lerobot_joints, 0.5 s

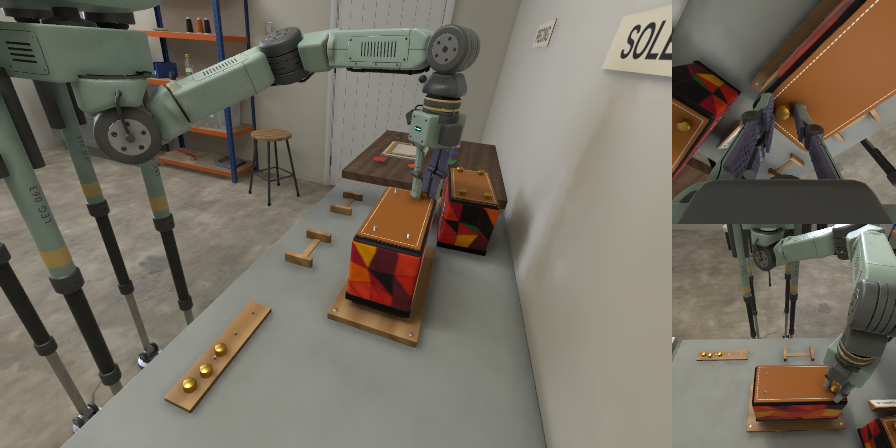R joints -50 114 95 72 66 93 -153, 812 129 967, 0 0 -100, -75 -66 0, 24. Torso joints 618. Base. Camera 804 -490 1209, -23 84 -49, 95 30 6
{"j1.pos": -49.8, "j2.pos": 114.1, "j3.pos": 95.2, "j4.pos": 71.7, "j5.pos": 65.7, "j6.pos": 92.9, "j7.pos": -152.6, "grip.pos": 20, "t1.pos": 618.0, "forward.pos": 0.0, "left.pos": 0.0, "turn_left.pos": 0.0}

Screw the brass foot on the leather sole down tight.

{"j1.pos": -50.3, "j2.pos": 111.6, "j3.pos": 91.4, "j4.pos": 72.1, "j5.pos": 69.2, "j6.pos": 95.1, "j7.pos": -113.2, "grip.pos": 0, "t1.pos": 618.0, "forward.pos": 0.0, "left.pos": 0.0, "turn_left.pos": 0.0}
